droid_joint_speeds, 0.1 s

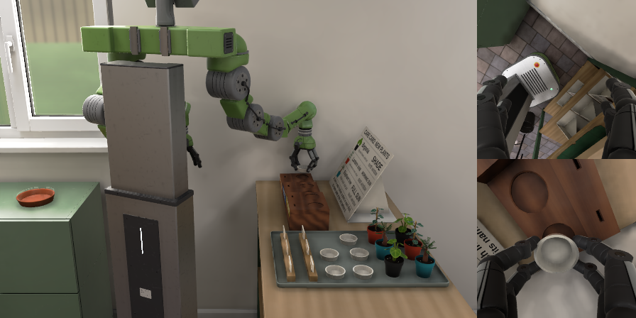R joints 10 36 17 44 139 120 45, 637 -294 85, 0 0 -100, 10 100 0, 41, tips 19 -28 146, 18 28 146, -18 28 146, -18 -28 146. L joints -10 -52 73 89 123 144 -76, 340 150 117, 0 0 -100, 87 -49 0, 126, tips 18 74 147, 18 -74 147, -18 -74 147, -18 74 147. Torso joints 755. Base. Camera -1356 -904 797, 86 40 -31, 42 -91 -1

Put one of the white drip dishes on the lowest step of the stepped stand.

[-0.01, -0.08, 0.02, 0.06, 0.00, -0.01, 0.01, 0.80, 0.000, 0.000, 0.000, 0.000, 0.000, 0.000, 0.000, 0.000, 0.000, 0.000, 0.000, 0.000, 0.00, 0.00, 0.00, 0.00, 0.00, 0.00, 0.00, 0.00, 0.000, 0.000, 0.000, 0.000, 0.000, 0.000, 0.000, 0.000, 0.000, 0.000, 0.000, 0.000, 0.000, 0.000, 0.000, 0.00]
